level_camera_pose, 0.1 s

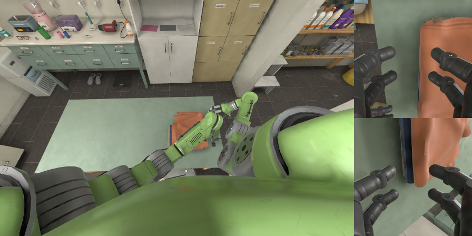R 260 769 418, -69 73 -2, -73 -69 -1, 41, tips 18 -29 147, 18 28 147, -18 29 146, -18 -29 147. L 215 749 239, 19 98 0, -98 19 -2, 44, tips 18 30 147, 18 -30 147, -18 -30 146, -18 30 146. Base. Head -12 63. Camera 871, 0 89 45, 100 0 0
R565692355431573498427431499041t500500500i500500500m500500500r500500500 L554687310519598500402519498044t500500500i500500500m500500500r500500500 B500500500 E500500

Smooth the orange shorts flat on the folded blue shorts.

R565692355431573498427431499042i500501500 L550686310518598500402518500044i500499500
